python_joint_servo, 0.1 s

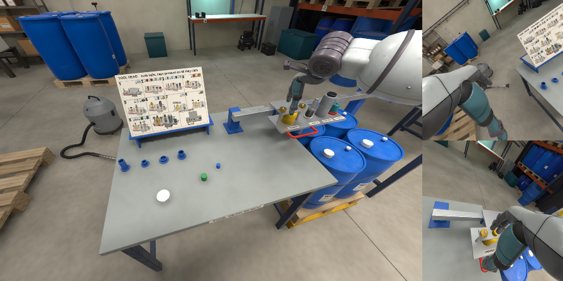R joints 133 77 -103 112 58 -77 73, 702 -494 298, 0 0 -100, 83 -56 0, 79, tips 21 9 153, 34 108 155, 9 108 154. L joints 60 79 -3 109 76 -86 20, 635 544 433, 1 0 -100, -100 -1 -1, 119, tips 21 14 152, 30 -130 154, 6 -130 154. Torso joints 431. Base. Head -14 44. Camera 218 -20 648, 70 -18 -69, -24 -97 0
right.servo_j([2.316, 1.345, -1.806, 1.963, 1.014, -1.351, 1.282])
right.gripper.move(0.079)
right.move_thumb(0.021, 0.009, 0.153)
right.move_index(0.034, 0.108, 0.155)
right.move_middle(0.009, 0.108, 0.154)
left.servo_j([1.041, 1.372, -0.053, 1.910, 1.332, -1.498, 0.350])
left.gripper.move(0.119)
left.move_thumb(0.021, 0.014, 0.152)
left.move_index(0.030, -0.130, 0.154)
left.move_middle(0.006, -0.130, 0.154)
torso.move(0.431)
base.move(0.000, 0.000, 0.000)
head.move(-0.246, 0.766)

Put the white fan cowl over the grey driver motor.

right.servo_j([2.314, 1.329, -1.810, 2.063, 1.010, -1.381, 1.339])
left.servo_j([1.044, 1.371, -0.053, 1.909, 1.332, -1.499, 0.349])
left.move_thumb(0.021, 0.013, 0.152)
